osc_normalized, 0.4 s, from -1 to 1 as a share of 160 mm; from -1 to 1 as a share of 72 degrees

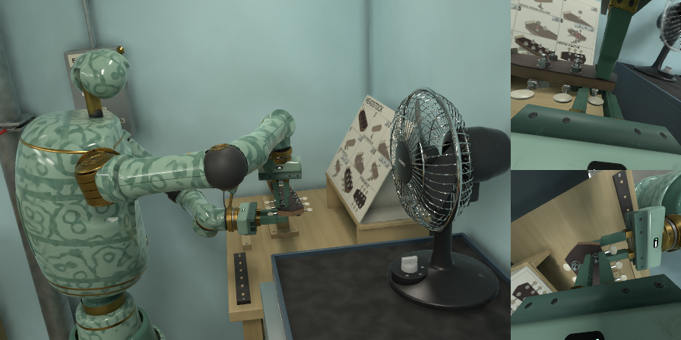R 515 -218 213, -1 0 -100, -91 40 1, 12. L 516 -215 172, 93 -37 2, -37 -93 0, 24. Base. Camera 123 -1350 735, 26 91 -33, 95 -30 -9

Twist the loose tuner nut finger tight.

[0.000, 0.000, 0.000, 0.000, 0.000, 0.000, 0.59, 0.000, 0.000, 0.000, -0.001, 0.001, -0.001, 0.29, 0.000, 0.000, 0.000]
